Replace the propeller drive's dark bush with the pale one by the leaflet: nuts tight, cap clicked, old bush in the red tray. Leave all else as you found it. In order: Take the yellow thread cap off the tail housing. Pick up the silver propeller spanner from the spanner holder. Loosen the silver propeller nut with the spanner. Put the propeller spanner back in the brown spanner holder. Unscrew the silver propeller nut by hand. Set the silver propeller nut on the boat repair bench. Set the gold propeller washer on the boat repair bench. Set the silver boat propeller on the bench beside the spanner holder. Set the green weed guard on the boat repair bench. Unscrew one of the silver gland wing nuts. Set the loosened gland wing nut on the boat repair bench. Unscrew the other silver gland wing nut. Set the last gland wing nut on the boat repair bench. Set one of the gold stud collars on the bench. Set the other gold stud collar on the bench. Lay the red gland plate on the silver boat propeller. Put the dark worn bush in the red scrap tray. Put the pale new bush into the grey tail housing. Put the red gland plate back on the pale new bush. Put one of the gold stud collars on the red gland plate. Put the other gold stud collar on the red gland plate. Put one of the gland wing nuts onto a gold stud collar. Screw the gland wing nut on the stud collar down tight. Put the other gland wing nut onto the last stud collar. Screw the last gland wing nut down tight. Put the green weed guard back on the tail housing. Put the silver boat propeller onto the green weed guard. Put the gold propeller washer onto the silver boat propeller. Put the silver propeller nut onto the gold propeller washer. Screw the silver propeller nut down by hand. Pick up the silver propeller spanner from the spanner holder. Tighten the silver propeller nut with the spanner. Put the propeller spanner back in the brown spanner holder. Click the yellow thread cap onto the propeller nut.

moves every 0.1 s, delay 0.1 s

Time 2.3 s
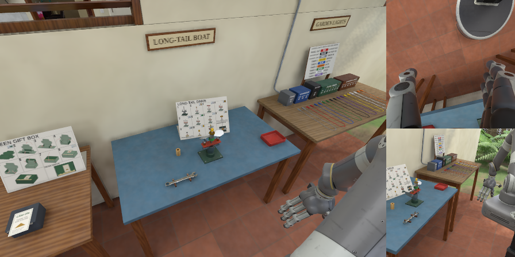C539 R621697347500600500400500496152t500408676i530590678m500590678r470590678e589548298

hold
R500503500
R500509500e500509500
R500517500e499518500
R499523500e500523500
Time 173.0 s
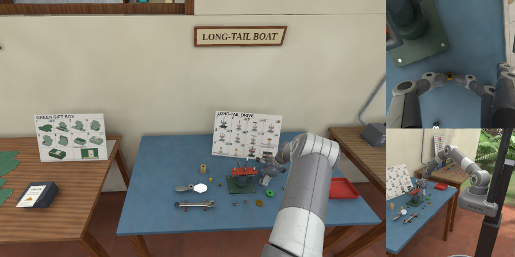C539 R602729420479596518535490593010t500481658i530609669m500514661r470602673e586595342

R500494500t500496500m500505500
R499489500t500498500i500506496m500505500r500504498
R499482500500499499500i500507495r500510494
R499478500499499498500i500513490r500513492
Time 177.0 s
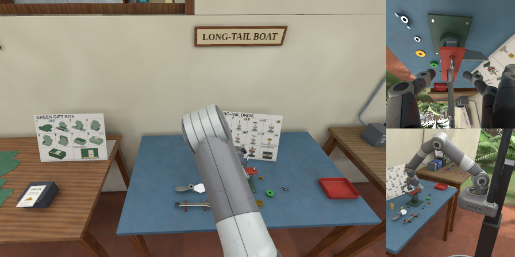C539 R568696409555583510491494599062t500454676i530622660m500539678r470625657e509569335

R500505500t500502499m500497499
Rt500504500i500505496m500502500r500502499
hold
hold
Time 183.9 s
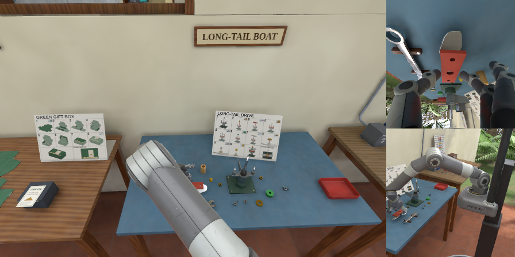C539 R497716400555583510491494599045t500464676i530596675m500532678r470606671e476589325

R533477504i500518488r500513490
R545479505i500513490r500509492
R552482506i500509493r500505495
R553485507
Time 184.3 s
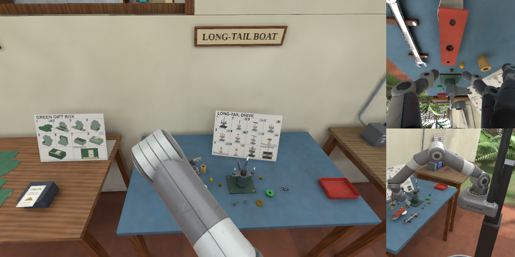C539 R510707401555583510491494599053t500461676i530619662m500537678r470620661e483579325

R553486507i500503498r500505496
R553485507
R553486506
R553486506r500504496
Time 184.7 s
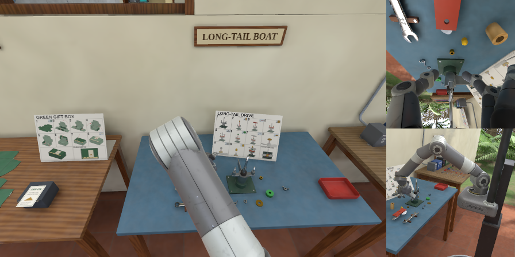C539 R533700405555583510491494599053t500461676i530625657m500537678r470621660e493572328

R553487507
R552489506
R545495506r500504496
R537501505
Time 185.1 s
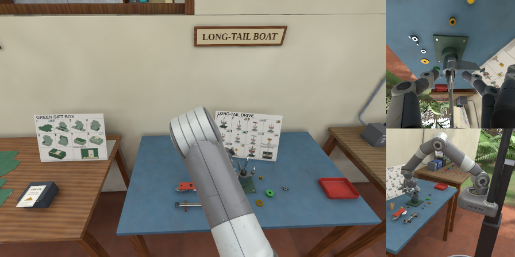C539 R557695408555583510491494599053t500461676i530624657m500537678r470621660e504568332

R523510503500500499500
R510516502
R503515500
R500510500
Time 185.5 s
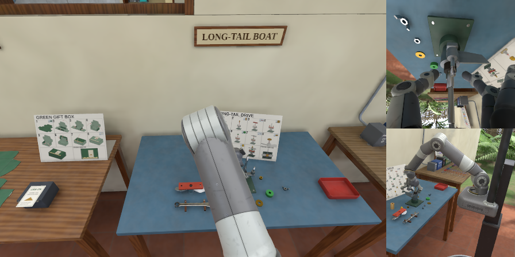C539 R567697409555583510491495599053t500461676i530624657m500537678r470621660e509571336

R500505500
hold
hold
R500500499
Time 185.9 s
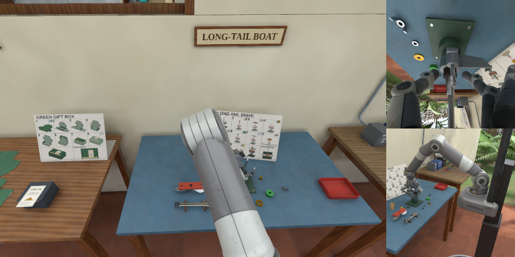C539 R568701409556583510491494599053t500461676i530624657m500537678r470621660e508573337

hold
hold
hold
Rt500505500m500495500r500503497
hold
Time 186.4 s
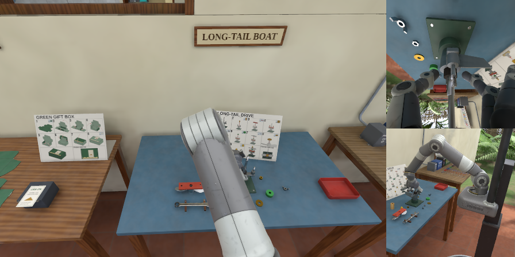C539 R568701409556583510491494599053t500461676i530624657m500537678r470621660e508573337

Rt500505500m500495500
Rt500505500m500495500
Rt500505500m500495500
Rt500505500m500495500
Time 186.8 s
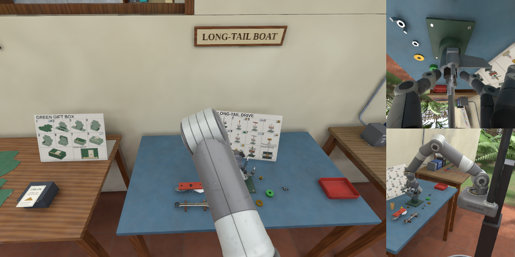C539 R568701409556583510491494599042t500466676i530624657m500531678r470620661e508573337

Rt500505500m500495500
Rt500505500m500495500
Rt500505500m500495500
Rt500505500m500495500
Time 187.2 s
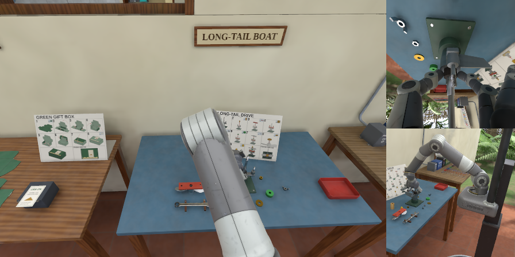C539 R568701409556583510491494599031t500472676i530624657m500526678r470620661e508573337

Rt500502500m500496499
Rt500506498i500497502m500489496r500501499
Rt500511496i500493506m500481493r500497502
Rt500513495i500493506m500480492r500494505
R500498500t500514495i500492506m500479492r500493505
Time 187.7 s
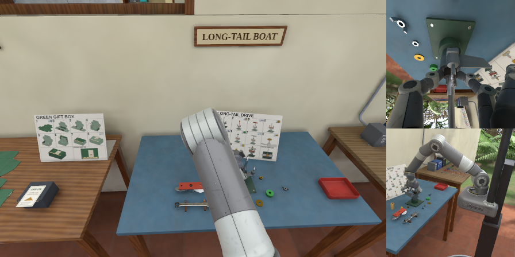C539 R568701409556583510491494599027t500473676i530621660m500524678r470618663e508573337

R500494500i500492506r500495503
R500487500i500492506r500496503
R500477500i500492505r500494504
R500469500i500492505r500493504
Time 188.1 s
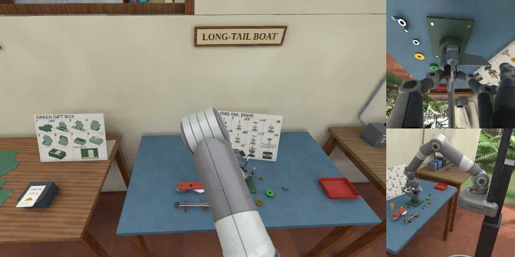C539 R568700409556583510491494599026t500474675i530613666m500523678r470610668e509571336

R500467500i500493504r500497502
R500467500i500493504r500498501
R500467500i500494503r500497502
R500467500i500495503r500498501
